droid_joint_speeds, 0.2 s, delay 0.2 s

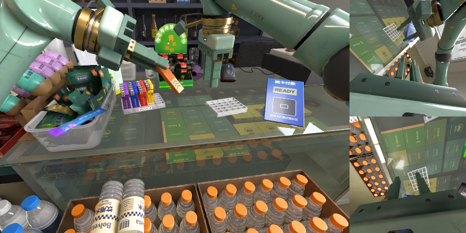R joints 127 18 -80 56 151 -147 5, 648 -173 136, 7 -5 -100, 100 6 7, 40. L joints 103 21 -47 88 -102 86 1, 575 -29 201, 8 -88 -47, -69 -39 61, 11. Torso joints 162. Camera 240 -13 291, 82 -12 -55, -14 -99 0

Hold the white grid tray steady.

[-0.07, -0.29, -0.41, -0.39, -0.44, 0.06, -0.52, 0.07, 0.26, -0.10, -0.24, -0.32, 0.09, 0.34, -0.90, 1.00, -0.006]
